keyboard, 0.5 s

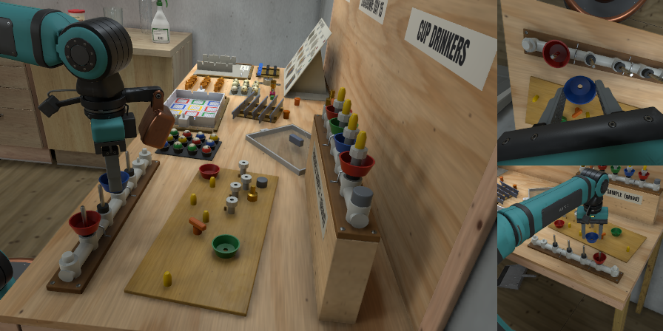R -220 360 586, 1 100 0, -36 1 93, 51. Camera 496, 3 48 87, 100 -6 0

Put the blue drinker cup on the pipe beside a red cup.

> a24 f1 w13 q6 x2
